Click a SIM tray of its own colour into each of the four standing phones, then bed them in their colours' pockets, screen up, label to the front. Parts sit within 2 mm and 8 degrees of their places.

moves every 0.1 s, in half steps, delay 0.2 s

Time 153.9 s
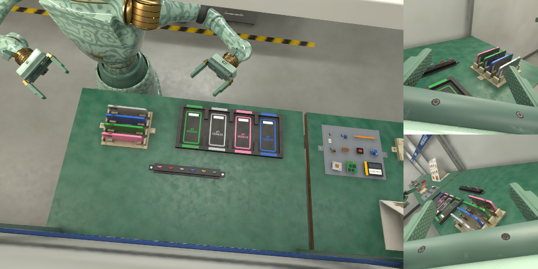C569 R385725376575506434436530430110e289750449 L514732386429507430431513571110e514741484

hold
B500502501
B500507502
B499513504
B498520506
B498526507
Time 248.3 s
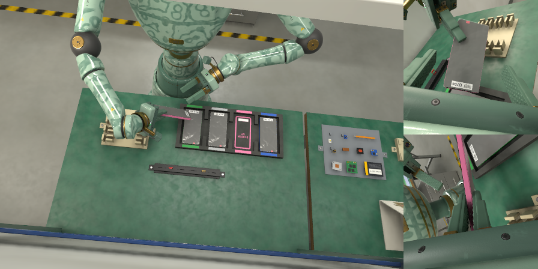C569 R479749365552566554475572436009e418694396 L497745382418532452478560577098e609701420

L465520472
L462520470
L465520474
L470518477
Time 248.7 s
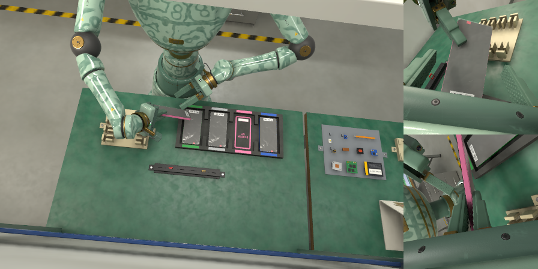C569 R479749364552566554475572435009e418694396 L489749376418532452479560577098e601707414

L475514482
L481510487
L486508490
L491504494
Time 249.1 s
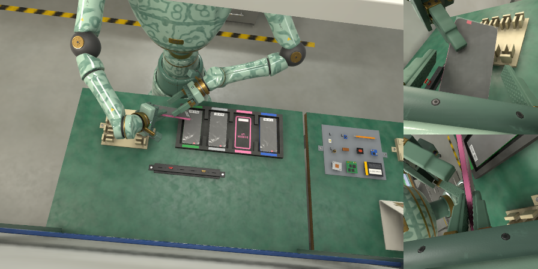C569 R479749364552566554475572436009e418694396 L483753372418532452479560577098e595710411

L498500498
hold
L500500502500500500460
L500500502500500500460
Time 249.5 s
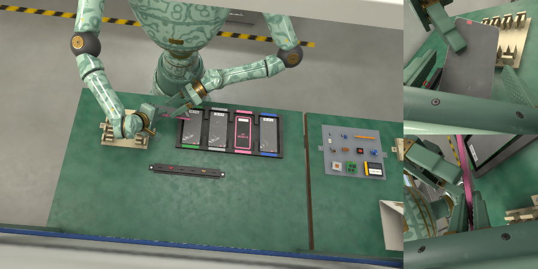C569 R479749365552566554475572436009e418694396 L482753371418532452479560577098e594710410

L500498500500500500460
L500498500500500500490
L500498500500500500490
L500500502500500500490
hold
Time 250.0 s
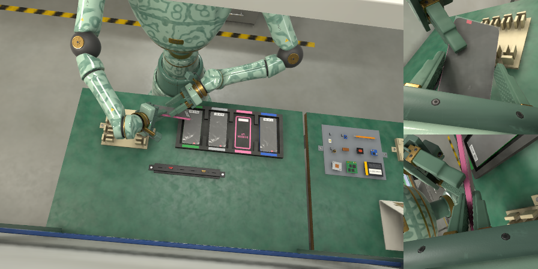C569 R479749365552566554475572436009e418694396 L482753371418532452479560577074e594710410

hold
L500498500
hold
hold
R500500502500500500524
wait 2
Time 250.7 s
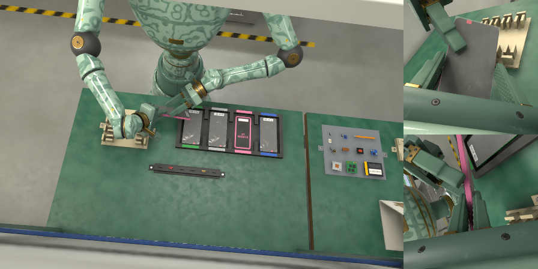C569 R480749365552566554475572436027e418694396 L482753371418533452479560577074e594710410

hold
R497494496
R494486489
R490476477 L504498501500498500500
R486466466 L512500500502496502500
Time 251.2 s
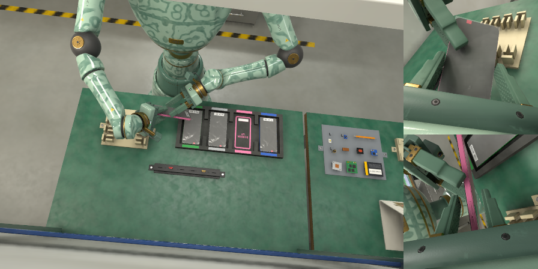C569 R479749364552566554475573436033e418694396 L482753371418533452479560577074e594710410

R484466468494498499500 L524502496507490503500
R484480480487498496500 L537502493511482502500
R484492491481498493500 L550504493513476504500
R483498497476498492500e450516517 L559504490515472505500
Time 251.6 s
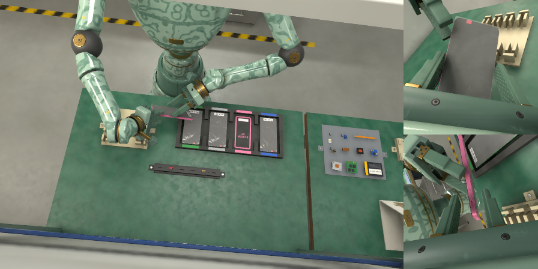C569 R476743358552567553476571434033e420688393 L485754370420533450475557578074e596710412

R486500498476498492500 L563504489517470507500
R486500498476500492500 L565506489517470507500
R484500499476500492540 L565506489515470505500
R484500499476498492540 L565506489515470505500
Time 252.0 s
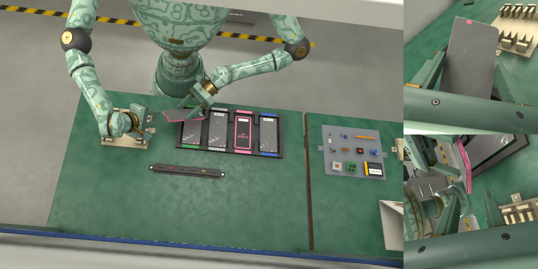C569 R473742356556572541481559421033e408691398 L499755367432538438455545577074e603709420

R486500498476498492540 L563508491517470505500
R485500497476498492540 L563510491517470507500
R485500497476498492540 L565510491517470507500
R486500498476498492519 L565512491517470505500
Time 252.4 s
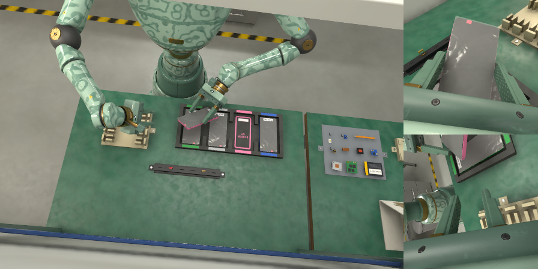C569 R469742355560575528485544411057e399694403 L514757365446545429436533569074e609706426

R484500499477498494500 L564512493517470505500
R484500499477498494500 L566514492517470505500
R486500498476498492500 L564516493515470505500
R485498497476500492500 L564518493517470505500e513482504
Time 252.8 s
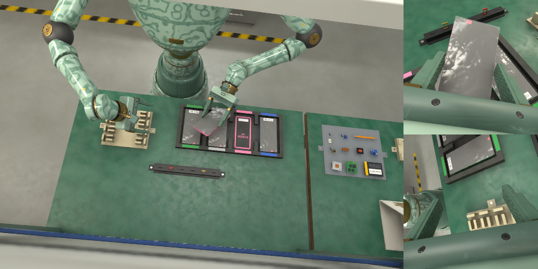C569 R465742355563576514488527405090e391696409 L528760363461553425420520556074e613703429

R486498498476498492500 L566518492517470505500
R486498498476498492500 L566520492517470505500
R487498498479498494500 L566522492517470505500
R490498500485498495500 L564522495517470505500
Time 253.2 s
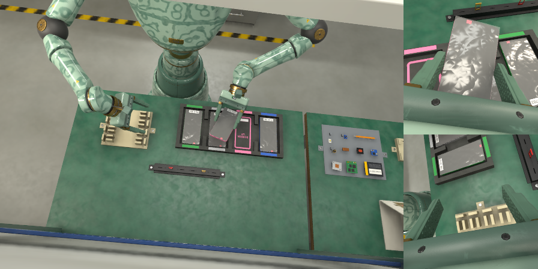C569 R462742354567574503491512401090e387698414 L541764361474561425409511541074e615700430

R494498501491500495500 L560520495515472505500
R498500500 L554518497515474505500
L542514497511480504500
L528508497507486503500
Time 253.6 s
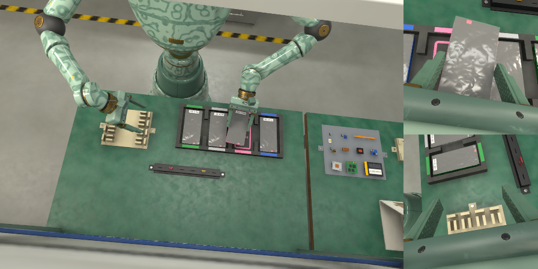C569 R460742354570571494492500400090e383700418 L555769360488570429402503520074e617697431

L516504499504492501500
hold
hold
hold
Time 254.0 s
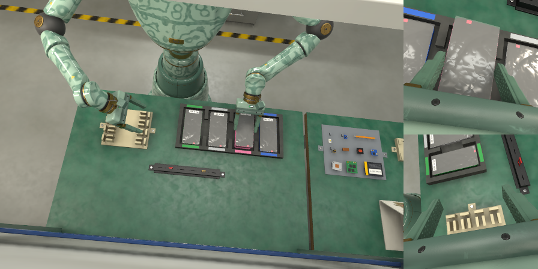C569 R460742354570571494492500400090e383700419 L562772359494574433400500508074e618695431

L498510502500500500500
L498522502
L500530502502498500500
L500534502
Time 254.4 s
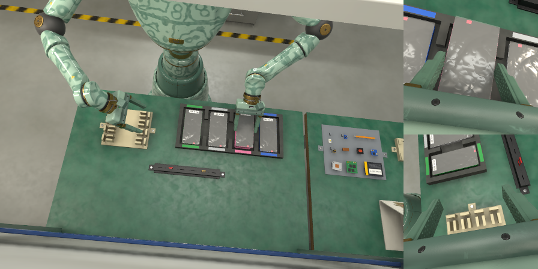C569 R460742354570571494492500400090e383700419 L562774359495574433400500508074e617696431

L500530502
L500518502
hold
L498500500500500500510
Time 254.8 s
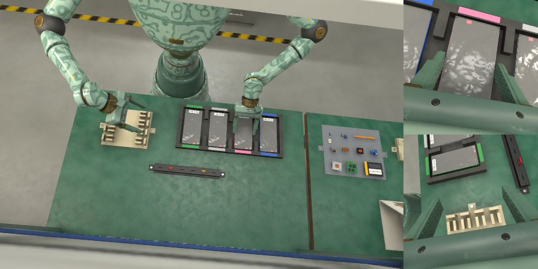C569 R460742354570571494492500400090e383700418 L562781359495575434400500507074e615700431

hold
hold
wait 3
L500488502
L500474502
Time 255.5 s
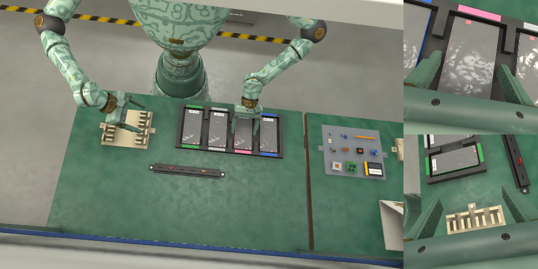C569 R460742354570571494492500400090e383700419 L562781359495575434400500507084e614701431

L500456502
L501438504500500500521
L499422508
L500410512
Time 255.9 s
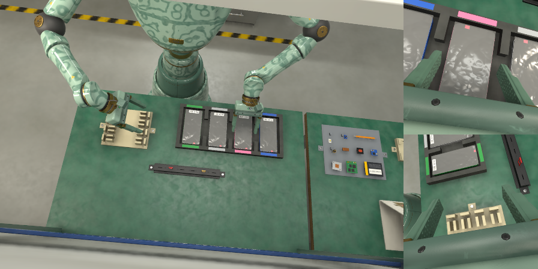C569 R460742354570571494492500400090e383700419 L562774360495575434400500507084e618695431

L500412512
L500422512
L499446508
L501466506
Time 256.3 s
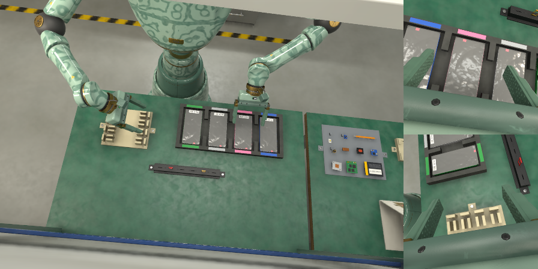C569 R460742354570571494492500400090e383700419 L562757362495575434400500507105e622686432

L500484502
L500496500
hold
hold
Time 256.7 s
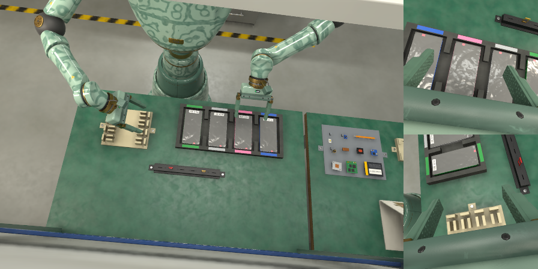C569 R460742354570571494492500400090e383700419 L563749363495575434400500507105e624681432

hold
hold
hold
hold
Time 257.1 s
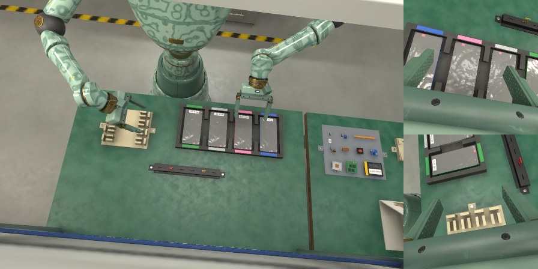C569 R460742354570571494492500400090e383700418 L562749363495575434400500507105e624681432

hold
hold
hold
hold
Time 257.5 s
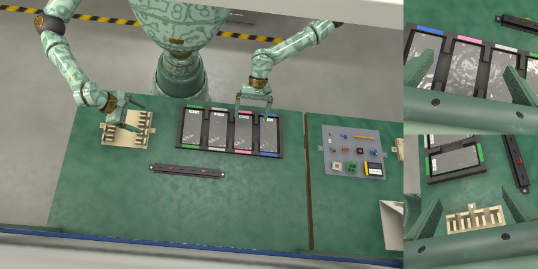C569 R460742354570571494492500400090e383700419 L562749363495575434400500507105e624681432

done
